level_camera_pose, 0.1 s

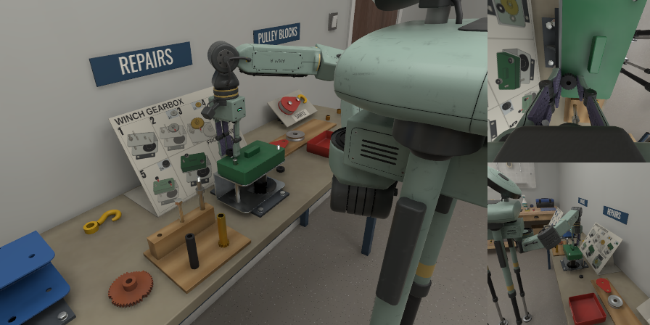R -56 371 786, 0 100 0, 78 0 -62, 27. Base. Camera 536, -3 47 88, 100 5 0
R486593446500600500578500438027 B500500500

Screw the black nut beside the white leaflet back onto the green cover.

R486593446500600500540500409023
